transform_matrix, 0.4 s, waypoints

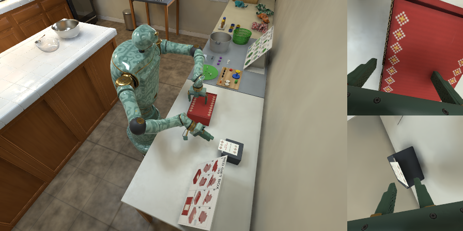R 657 -302 98, 91 -10 -40, -38 18 -91, 36. L 504 -11 91, 9 0 -100, 100 1 9, 110. Base. Camera 639 -900 1030, -21 58 -78, 94 33 -1
right matrix: -0.162 -0.381 0.910 0.657 -0.979 0.181 -0.098 -0.302 -0.127 -0.906 -0.403 0.098; gripper: 0.036
left matrix: -0.006 0.996 0.094 0.504 1.000 0.005 0.003 -0.011 0.002 0.094 -0.996 0.091; gripper: 0.110
base: 0.000 0.000 0.000

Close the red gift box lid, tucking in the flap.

right matrix: -0.038 -0.341 0.939 0.670 -0.999 0.011 -0.037 -0.313 0.002 -0.940 -0.341 0.088
left matrix: -0.005 0.998 0.070 0.503 1.000 0.004 0.003 -0.011 0.003 0.070 -0.998 0.086
